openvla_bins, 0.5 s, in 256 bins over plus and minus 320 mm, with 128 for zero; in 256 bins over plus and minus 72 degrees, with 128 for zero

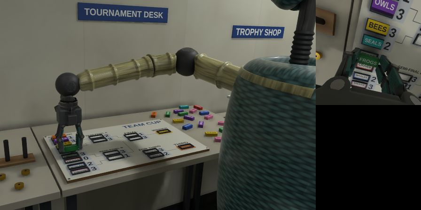R -331 148 1148, -5 96 29, 86 -10 49, 55. Base. Camera 545, 5 -95 -29

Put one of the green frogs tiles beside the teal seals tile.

128 135 129 128 128 128 101 128 128 128
